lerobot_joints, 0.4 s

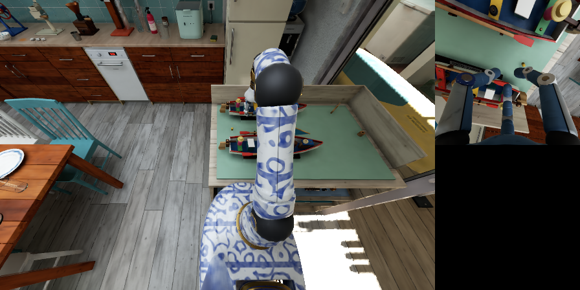R joints -10 34 -19 83 11 65 -90, 579 -24 1046, 0 0 -100, 18 98 0, 29, tips 0 -23 146, 19 11 146, -19 11 146. Torso joints 583. Base. Head 0 57. Camera 10 151 1594, 55 0 -84, 0 -100 0
{"j1.pos": -10.0, "j2.pos": 33.9, "j3.pos": -18.7, "j4.pos": 83.3, "j5.pos": 11.2, "j6.pos": 64.6, "j7.pos": -90.4, "grip.pos": 20, "thumb_x.pos": 0.0, "thumb_y.pos": -22.7, "thumb_z.pos": 146.2, "index_x.pos": 19.1, "index_y.pos": 10.9, "index_z.pos": 146.4, "middle_x.pos": -19.5, "middle_y.pos": 11.2, "middle_z.pos": 146.3, "t1.pos": 582.6, "forward.pos": 0.0, "left.pos": 0.0, "turn_left.pos": 0.0, "pan.pos": -0.1, "tilt.pos": 56.9}

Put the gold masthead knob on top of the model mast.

{"j1.pos": -12.4, "j2.pos": 43.3, "j3.pos": -11.5, "j4.pos": 81.2, "j5.pos": 9.6, "j6.pos": 56.7, "j7.pos": -108.3, "grip.pos": 20, "thumb_x.pos": 0.0, "thumb_y.pos": -21.9, "thumb_z.pos": 146.2, "index_x.pos": 18.6, "index_y.pos": 10.3, "index_z.pos": 146.5, "middle_x.pos": -18.9, "middle_y.pos": 10.5, "middle_z.pos": 146.4, "t1.pos": 582.9, "forward.pos": 0.0, "left.pos": 0.1, "turn_left.pos": 0.0, "pan.pos": -0.2, "tilt.pos": 56.9}
